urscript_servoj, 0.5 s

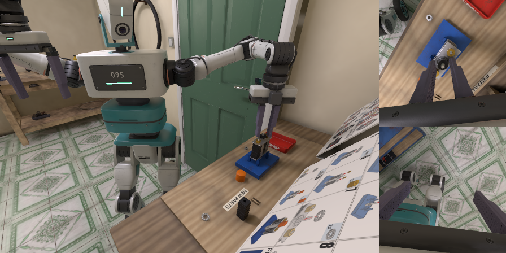R joints 132 44 -87 114 -48 105 -103, 304 -165 1158, 0 0 -100, 0 -100 0, 128. L joints 58 118 -54 115 106 -90 -1, 247 532 994, 0 0 -100, 5 100 0, 27. Torso joints 342. Camera 784 307 1309, -88 -6 -48, -5 100 -2
servoj([2.3033, 0.7668, -1.5194, 1.9934, -0.8355, 1.8306, -1.7963]) # right
rq_move(0) # right
servoj([1.0144, 2.0552, -0.9401, 2.0069, 1.8500, -1.5772, -0.0132]) # left
rq_move(201) # left
set_torso([0.342])

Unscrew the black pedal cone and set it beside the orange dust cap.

servoj([1.1135, 2.0221, -0.9938, 2.0031, 1.8182, -1.6327, -1.1046]) # left
